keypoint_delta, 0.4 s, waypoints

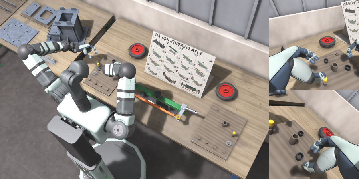R -316 1678 1143, -21 97 12, 44 -2 90, 36, tips 13 15 104, 20 64 105, 5 63 105, -8 34 56. L -456 1611 1233, 53 77 -36, -55 -1 -84, 36, tips 13 -15 104, 20 -63 106, 5 -64 105, -9 -33 55. Base. Camera 1743, -10 86 51, 99 11 0

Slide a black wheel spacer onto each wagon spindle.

R491550511488497507506499507t500500500i500500500m500500500r500500500 L500500501501500499501500499t500500500i499500500m500500500r500500500 B500500500
